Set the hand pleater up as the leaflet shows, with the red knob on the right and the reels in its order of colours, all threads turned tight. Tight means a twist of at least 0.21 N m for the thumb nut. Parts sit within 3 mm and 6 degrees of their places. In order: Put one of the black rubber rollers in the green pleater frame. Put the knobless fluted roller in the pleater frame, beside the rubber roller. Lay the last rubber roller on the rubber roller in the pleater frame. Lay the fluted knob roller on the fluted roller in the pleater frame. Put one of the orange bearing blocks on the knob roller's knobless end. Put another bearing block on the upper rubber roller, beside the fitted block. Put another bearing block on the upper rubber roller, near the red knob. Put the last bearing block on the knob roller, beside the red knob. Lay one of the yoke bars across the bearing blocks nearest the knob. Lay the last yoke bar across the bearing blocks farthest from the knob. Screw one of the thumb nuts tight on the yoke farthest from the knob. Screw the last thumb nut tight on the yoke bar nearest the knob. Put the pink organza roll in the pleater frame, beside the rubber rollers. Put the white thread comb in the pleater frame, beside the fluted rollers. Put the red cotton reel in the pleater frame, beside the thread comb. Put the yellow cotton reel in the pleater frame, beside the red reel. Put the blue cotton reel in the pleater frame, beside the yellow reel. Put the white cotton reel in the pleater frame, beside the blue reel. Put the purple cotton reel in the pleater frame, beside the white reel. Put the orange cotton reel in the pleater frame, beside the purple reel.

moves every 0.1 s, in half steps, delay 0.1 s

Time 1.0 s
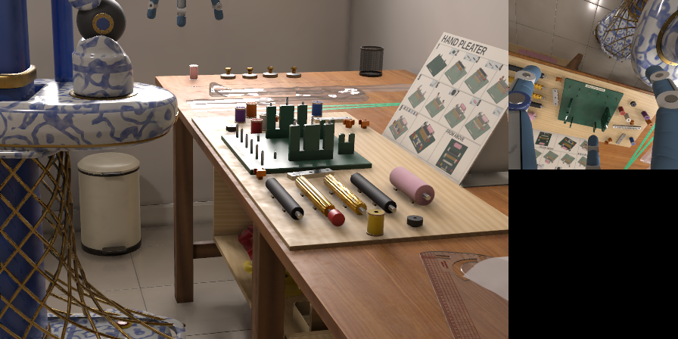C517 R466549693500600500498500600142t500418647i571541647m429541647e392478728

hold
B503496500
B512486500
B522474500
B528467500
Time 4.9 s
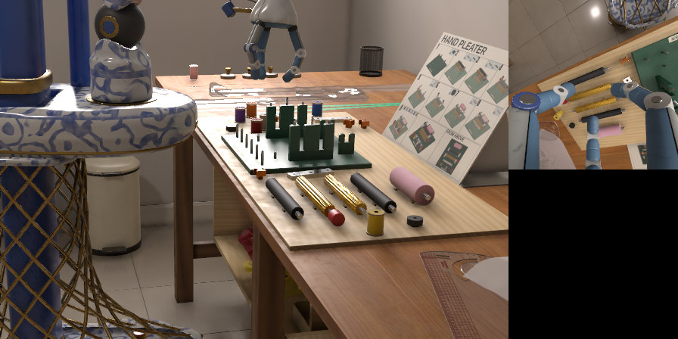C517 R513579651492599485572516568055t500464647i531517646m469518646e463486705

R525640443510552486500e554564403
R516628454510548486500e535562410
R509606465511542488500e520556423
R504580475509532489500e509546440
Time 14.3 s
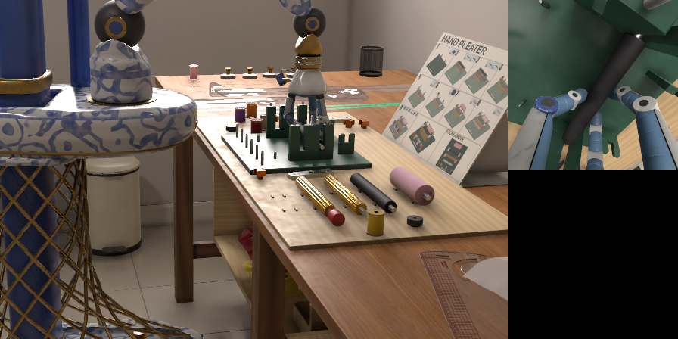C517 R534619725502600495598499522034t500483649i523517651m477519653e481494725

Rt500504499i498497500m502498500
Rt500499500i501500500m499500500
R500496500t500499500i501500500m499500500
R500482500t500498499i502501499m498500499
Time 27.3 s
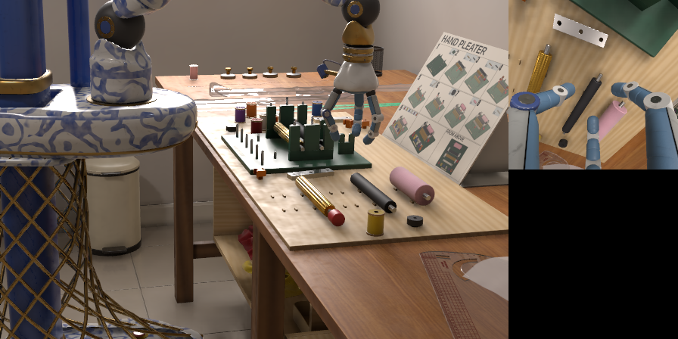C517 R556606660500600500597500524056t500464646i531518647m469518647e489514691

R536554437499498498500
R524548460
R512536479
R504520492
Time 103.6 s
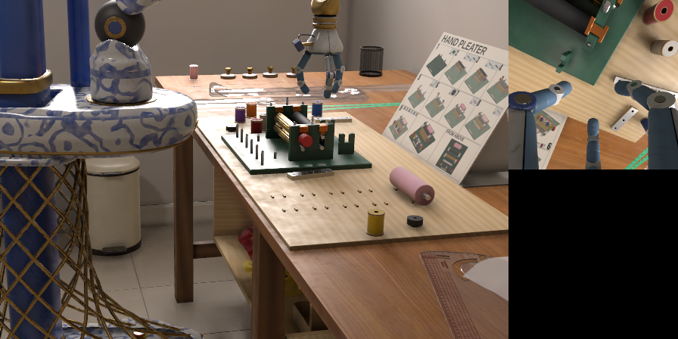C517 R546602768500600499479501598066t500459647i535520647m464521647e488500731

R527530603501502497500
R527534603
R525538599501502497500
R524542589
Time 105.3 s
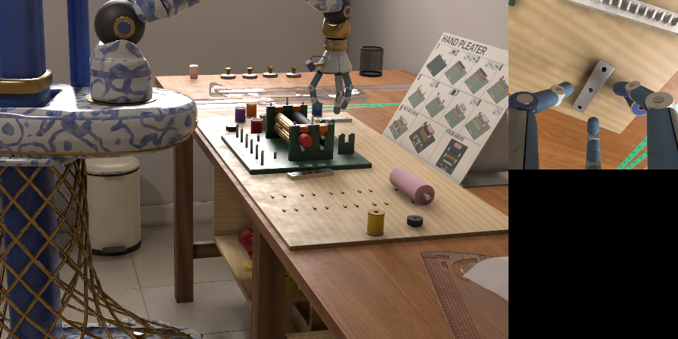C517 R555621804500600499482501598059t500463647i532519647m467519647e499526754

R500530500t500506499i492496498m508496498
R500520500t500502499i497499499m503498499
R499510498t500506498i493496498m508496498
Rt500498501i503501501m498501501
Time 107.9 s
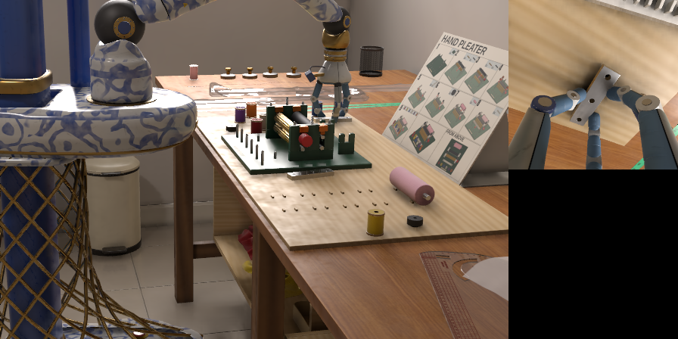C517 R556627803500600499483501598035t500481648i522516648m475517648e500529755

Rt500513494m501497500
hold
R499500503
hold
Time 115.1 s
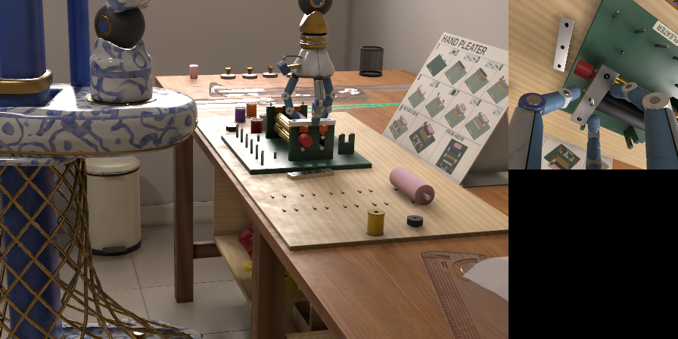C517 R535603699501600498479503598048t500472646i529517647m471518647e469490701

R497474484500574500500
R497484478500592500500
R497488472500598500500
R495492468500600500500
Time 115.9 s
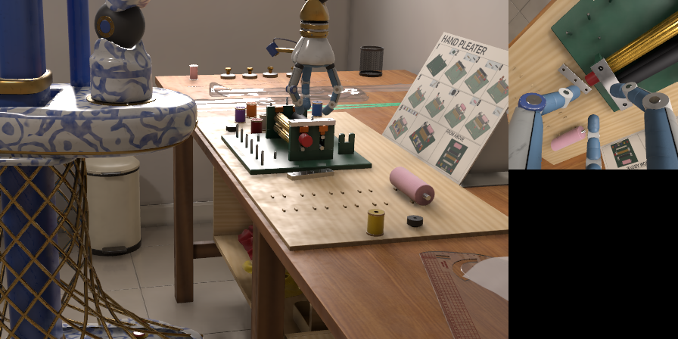C517 R533596689499600498587502549048t500472646i529517647m471517647e469488706

R494516464502600499500
R495522466502602499500
R494528464500602500500
R495536468500600500500
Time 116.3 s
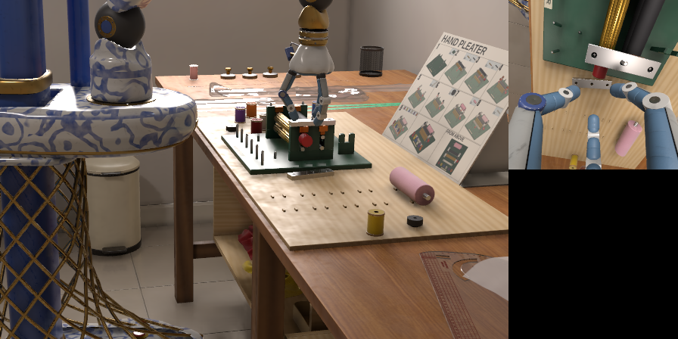C517 R532600681498600501598502479048t500472646i529517647m471517647e472490706

R494546470500600500500
R495560474499594498500
R495570479497584499500
R497562486498560501500
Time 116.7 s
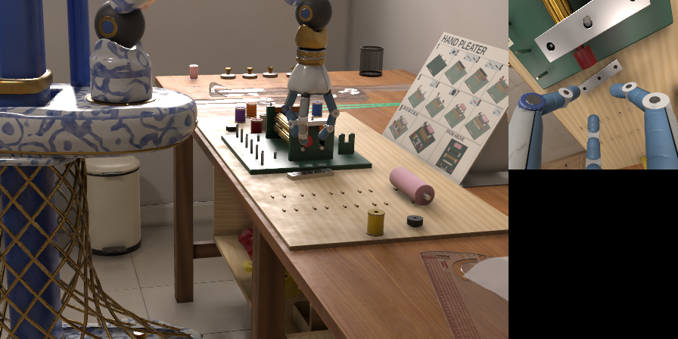C517 R531609676499600502567502426048t500472646i529517646m471517647e477494705

R498544494500536500500
R499522498499516498500
hold
R499500503500500500500
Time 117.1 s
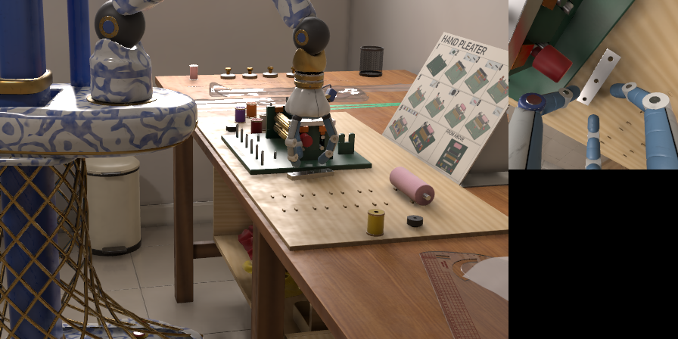C517 R531619674500600502541502409048t500472646i529517646m471517647e482499704

hold
R500500500
hold
R500510500
R500520500
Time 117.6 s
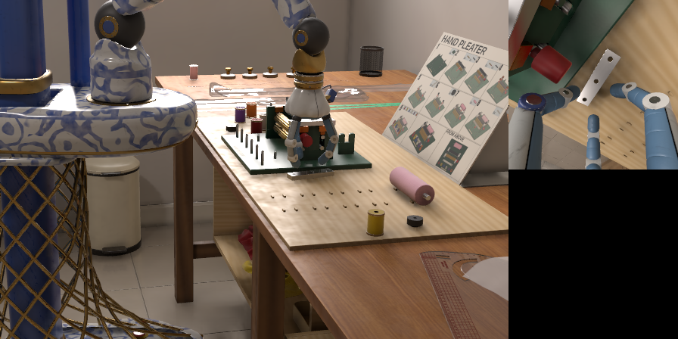C517 R531619674500600502541501409048t500472646i529517646m471517647e482499704

R499530498
R499534498
R499530498
R499520498
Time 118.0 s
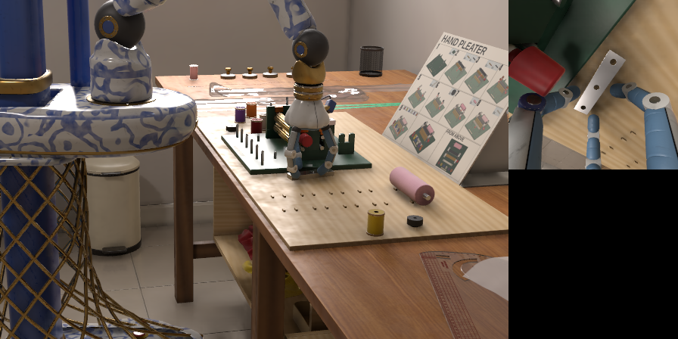C517 R531626674500600502541502409048t500472646i529517646m471517647e486503702

hold
R498504501
Rm499500500
hold
Ri499500501
R500500500
R500496500i499499501
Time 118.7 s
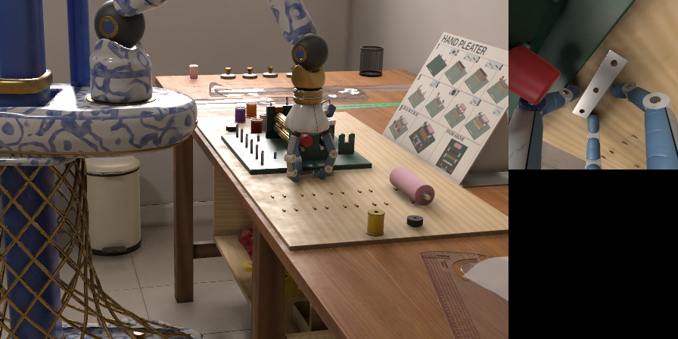C517 R531627674500600501541501409048t500472646i529517647m471517646e486503702

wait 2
Ri501500500
hold
Rt500504501i495497500m504498501
Ri495498500m503498501
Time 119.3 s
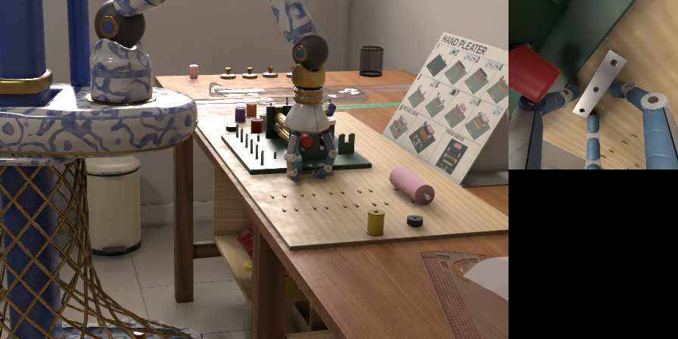C517 R531627674500600502541501409048t500472646i529516647m471517646e486503702

Rt500504502i495497500m504498501
Rt500506500i495497499m505497500
Rt500506500i495497500m505497500
Rt500508499i495497499m505497499
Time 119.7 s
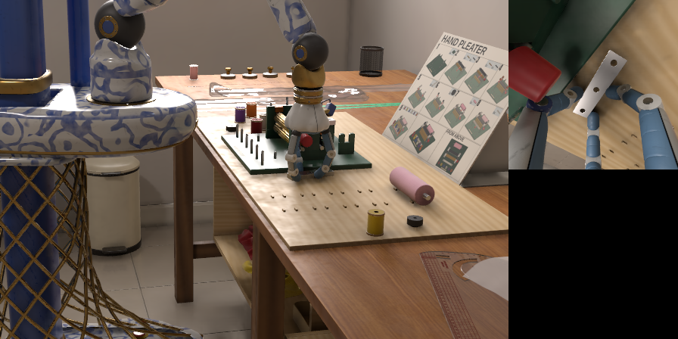C517 R531627674500600502541502409037t500477648i523514647m475515647e486503702

Rt500508499i495496499m506496499
Rt500510497i494495498m506494498
Rt500513495i494493497m505492497
Rt500514494i495492497m505491497
Ri496491497m504490497
hold
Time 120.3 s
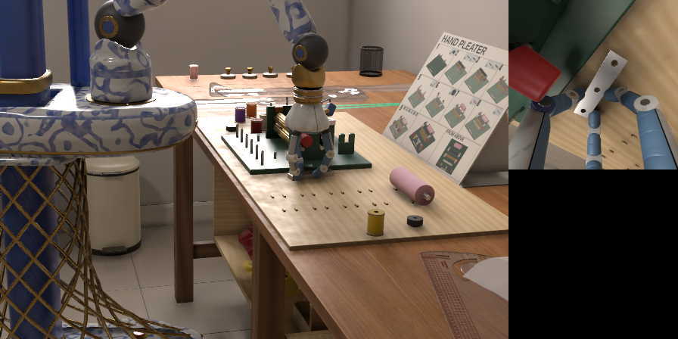C517 R531627674500600502541502409031t500479649i520513647m479514647e486503702

hold
R500484500
R499464503
R498438507
R497418516500502500500
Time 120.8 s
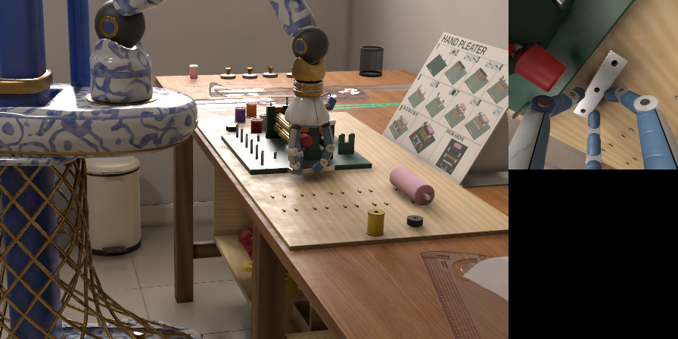C517 R530620674500600501541501409031t500479649i520513647m479514647e483499704

R496406531
R492404545500504500500
R490412563500506500500
R487424579501506502500
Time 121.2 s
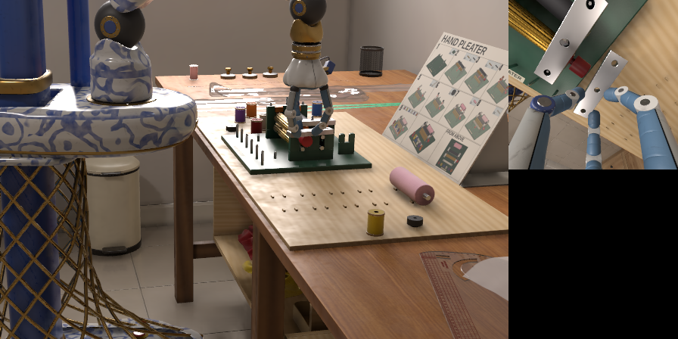C517 R529603681501600501539501408031t500479649i520513647m479514647e475491710

R485438592501506502500
R485450598501506502500
R482464603501506502500
R482474608501506502500
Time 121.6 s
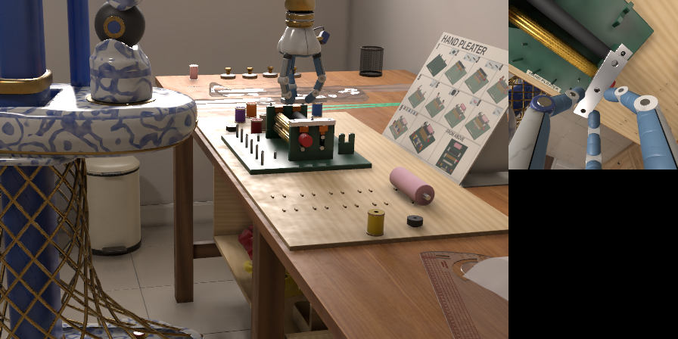C517 R526591700501600501535501406031t500479649i520513647m479514647e463483720

R482486610501506502500
R482494610503508501500
R482504608503508501500
R483514605502506499500
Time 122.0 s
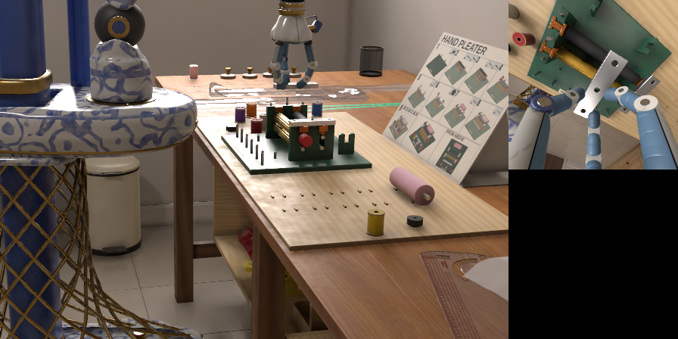C517 R523588723500600501530501405031t500479649i520513647m479514647e456480727

R485526598500506500500
R486534583500506500500
R489534554503506501500
R495528527
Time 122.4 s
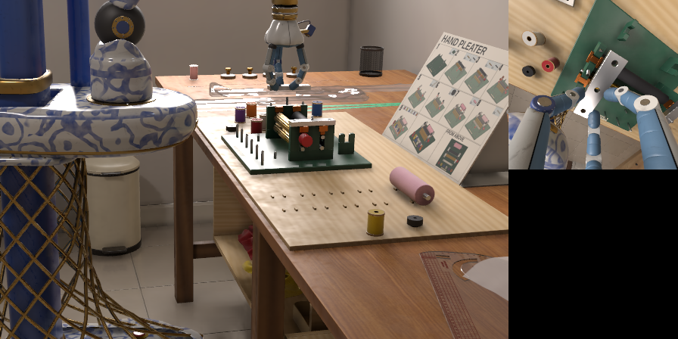C517 R520594742500600501526501403031t500479649i520513647m479514647e456480732

R499518509502502499500
hold
hold
hold
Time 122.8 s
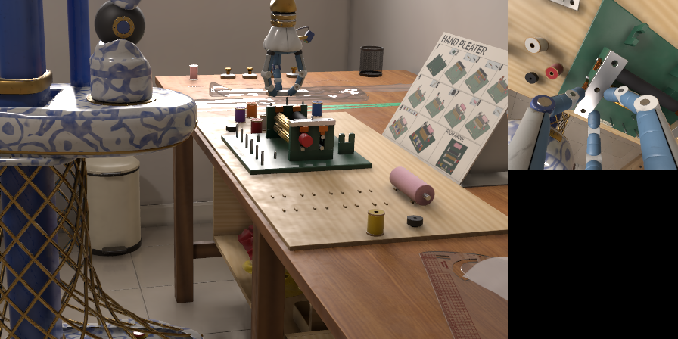C517 R519597744500600502524502403031t500479649i520513647m479514647e458481734

hold
hold
R500500500504500501500
R500504500509500501500
R500510500
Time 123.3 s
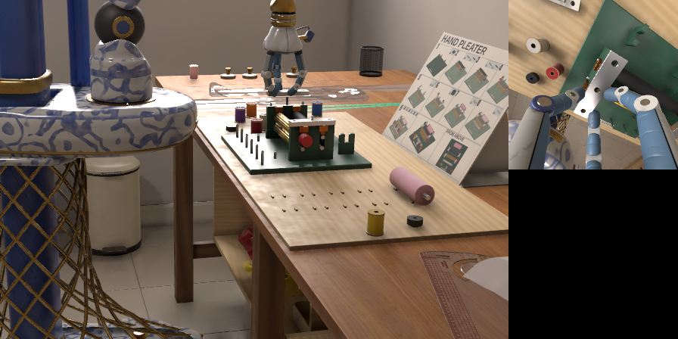C517 R519597744500600504524504403031t500479649i520513647m479514647e458481733

R500514500
R498520501502500499500
R497522499
R499520498
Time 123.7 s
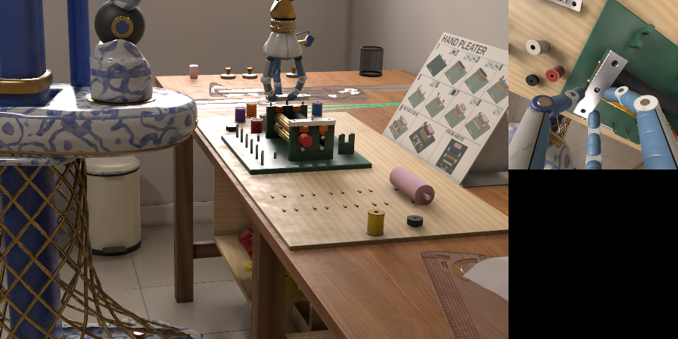C517 R519602744500600506525506403031t500479649i520513647m479514647e461482733

R500516500
hold
hold
hold
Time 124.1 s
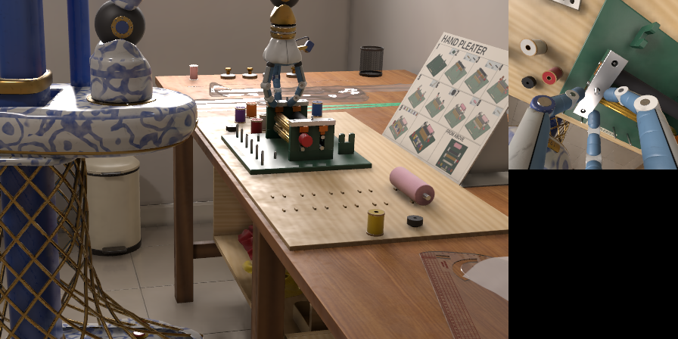C517 R519604744500600506525506403031t500479649i520513647m479514647e463483733

Rt500510496i497494498m504494498
Rt500503499i499498500m501498500
Rt500499500i501500500m499500500
Rt500499500i501501500m498500500
Rt500498500i502501500m498501500
R500498500i503501500m497501500
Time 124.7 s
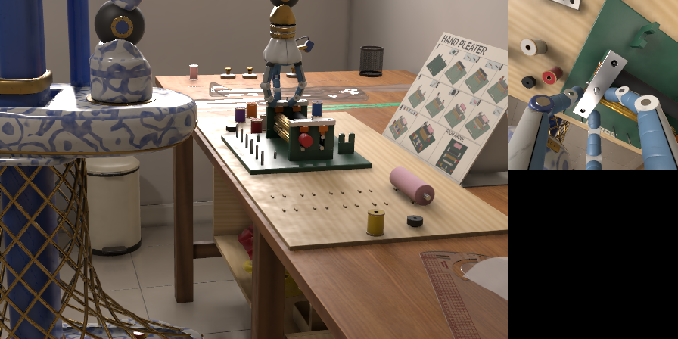C517 R519604744500600506524506403035t500476649i521515647m478515647e463483733

R500486500500498500500t500494499i506502500m494502500
R498472501500492500500t500489498i509504499m491504499
R490466508498464501500i508503499
R481468517498436501500t500495499i504501500m496501500
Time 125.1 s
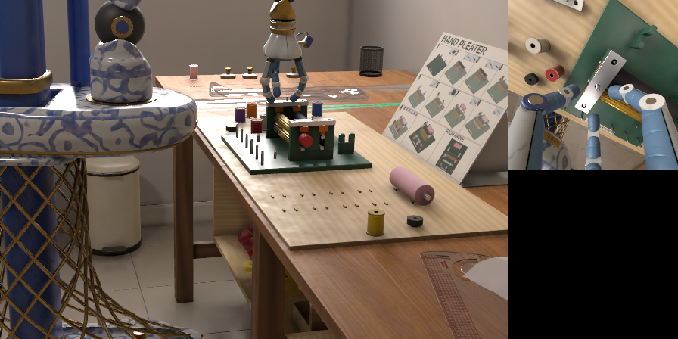C517 R519600745500600506529506405049t500468648i527517647m471517647e461482733

R469482527497416499500t500499499i501499500m500499500
R461494534497408499500
R457504540497404499500
R454510543500404500500
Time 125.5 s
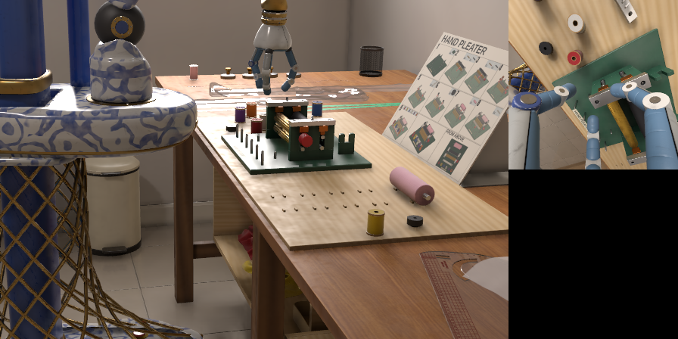C517 R511597752498600503584503445053t500466646i530517647m470517647e455479732

R452518544499404498500
R451522542499406498500
R451528542499406498500
R451534542500406500500
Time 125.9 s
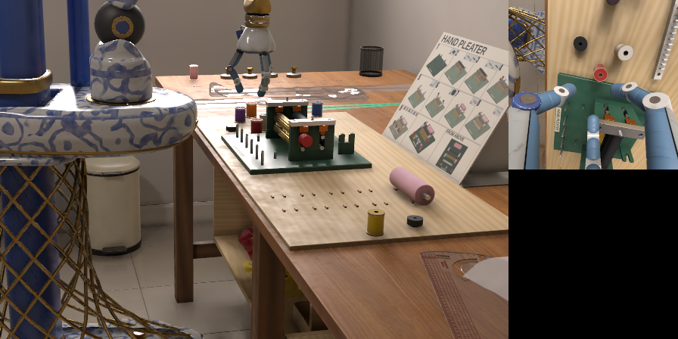C517 R502601760498600500600502502053t500466646i530517647m470517647e453479734

R453540541502406499500
R456546538502406499500e527512510
R462554532501412497500
R471558527501420497500
